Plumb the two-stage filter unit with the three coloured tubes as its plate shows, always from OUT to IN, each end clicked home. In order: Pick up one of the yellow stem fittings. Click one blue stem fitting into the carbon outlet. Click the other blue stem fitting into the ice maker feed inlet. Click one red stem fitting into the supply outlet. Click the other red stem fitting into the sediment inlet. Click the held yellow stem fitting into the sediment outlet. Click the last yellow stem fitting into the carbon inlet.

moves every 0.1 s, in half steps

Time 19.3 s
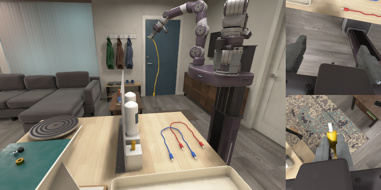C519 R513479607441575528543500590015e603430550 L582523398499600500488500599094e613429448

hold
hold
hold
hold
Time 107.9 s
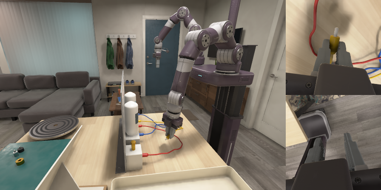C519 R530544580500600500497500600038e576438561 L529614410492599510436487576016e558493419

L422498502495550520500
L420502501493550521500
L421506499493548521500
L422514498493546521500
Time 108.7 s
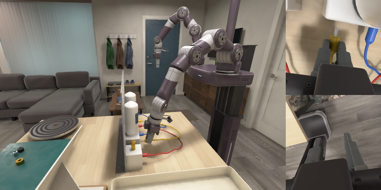C519 R530544580500600500497500600038e576438561 L502621409476597509487488598016e553509423

hold
hold
hold
hold
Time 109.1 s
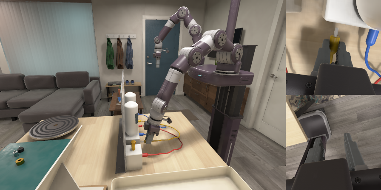C519 R530544580500600500497500600038e576438561 L502622409475596509487488598016e553510423

L499498502
L496496505501502498500
L492496503
L489496500
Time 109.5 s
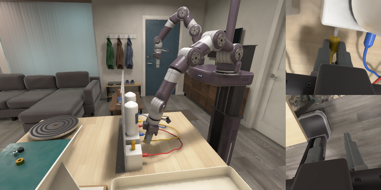C519 R530544580500600500497500600038e576438561 L500622410476597509488488598016e552511423

L486498498
L483498499
L481498498499500502500
L475498497
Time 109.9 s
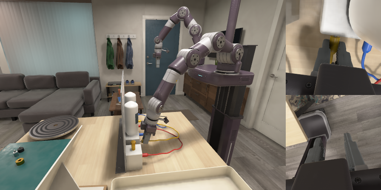C519 R530544580500600500497500600038e576438561 L497621409476597509488488599016e551512424

L470498498
L473498497500500500500
L471498496500500504500
L469498495499500508500
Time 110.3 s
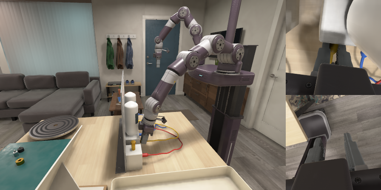C519 R531544580500600500497500600038e576438561 L495622409478597510488487598016e550515424

L475500497499500513500
L477500496498500514500
L487498499498500510500
L496496500498500499500
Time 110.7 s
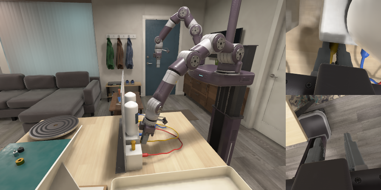C519 R530544580500600500497500600038e576438561 L495622409475596509488488598016e550514424

L497496501
hold
hold
hold
